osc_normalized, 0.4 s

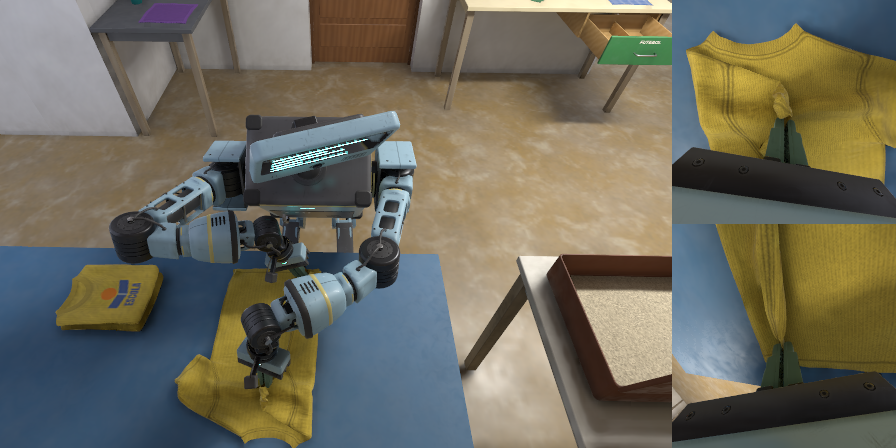R 331 -19 32, 0 38 -93, 0 -93 -38, 2. L 634 -84 36, 20 -5 -98, -35 -93 -2, 3. Base. Camera 963 86 1000, -65 -1 -76, -2 100 0

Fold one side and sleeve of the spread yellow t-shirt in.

[0.000, -0.006, -0.010, 0.000, 0.000, 0.000, 1.00, 0.003, -0.004, -0.015, 0.001, 0.005, -0.009, 0.98, 0.000, 0.000, 0.000]
